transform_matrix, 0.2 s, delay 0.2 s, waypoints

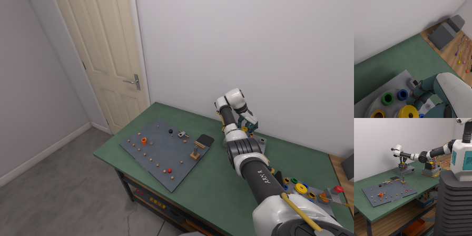R 463 -611 992, 0 1 -100, -59 -81 0, 32, tips 15 23 124, 24 70 125, 6 70 125, -10 43 56, -22 42 50. Base. Head -22 38. Camera 76 -38 1524, 72 -29 -62, -38 -93 0
matrix: 0.806 -0.592 -0.001 0.463 -0.591 -0.806 0.007 -0.611 -0.005 -0.005 -1.000 0.992; gripper: 0.032; thumb: 0.015 0.023 0.124; index: 0.024 0.070 0.125; middle: 0.006 0.070 0.125; ring: -0.010 0.043 0.056; little: -0.022 0.042 0.050
base: 0.000 0.000 0.000
head: -0.386 0.663

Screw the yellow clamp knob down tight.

matrix: 0.955 -0.297 0.003 0.463 -0.297 -0.955 0.004 -0.611 0.001 -0.005 -1.000 0.991; gripper: 0.040; thumb: 0.015 0.019 0.124; index: 0.024 0.075 0.125; middle: 0.006 0.074 0.125; ring: -0.010 0.041 0.061; little: -0.021 0.039 0.056
base: 0.000 0.000 -0.001
